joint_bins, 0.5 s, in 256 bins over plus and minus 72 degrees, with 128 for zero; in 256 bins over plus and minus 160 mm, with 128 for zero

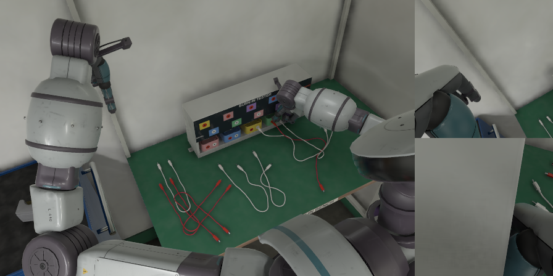R joints 55 35 -48 75 34 -88 130, 809 -319 45, 31 36 -88, -9 -91 -41, 8, tips 24 38 133, 26 78 135, 9 54 92. L joints 86 54 -35 101 64 -104 30, 687 376 605, 0 0 -100, -100 0 0, 84, tips 22 14 152, 22 -126 154, 8 -55 93. Torso joints 554. Base. Camera -124 405 1190, 64 -25 -73, -43 -90 -8

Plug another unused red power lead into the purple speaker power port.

126 133 130 138 129 122 130 16 128 128 128 128 128 128 128 128 128 128 128 128 128 128 128 128 179 128 128 128 128 128 128 128 128 128 128 128 128 128
